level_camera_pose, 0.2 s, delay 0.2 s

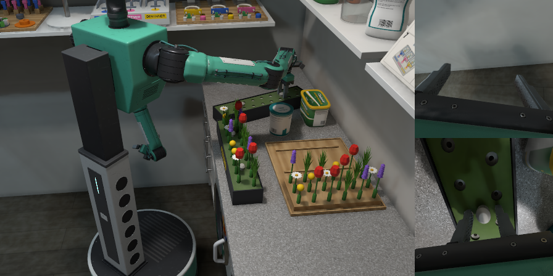R 366 951 1794, 0 100 0, 42 0 -91, 38. L -396 1353 1864, -54 44 72, 75 64 16, 110. Base. Camera 1939, -1 56 83, 100 2 0
R592738698500600500542500409038 L401838716446544572575564516110 B500500500

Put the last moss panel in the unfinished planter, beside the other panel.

R592735698500600500542500409038
